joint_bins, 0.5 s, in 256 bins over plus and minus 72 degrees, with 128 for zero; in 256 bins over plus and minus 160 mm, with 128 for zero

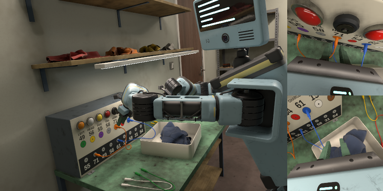R joints 102 15 -71 103 43 -107 86, 561 -49 199, 56 -12 -82, -23 -97 -1, 30. L joints 119 23 -93 75 64 -69 58, 709 132 192, 57 0 -82, 0 -100 0, 27. Torso joints 418. Base. Camera -35 953 560, 56 -80 -20, -83 -55 -10

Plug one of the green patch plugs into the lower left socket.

141 118 107 109 144 122 172 69 131 139 129 140 130 126 127 62 128 128 128 128
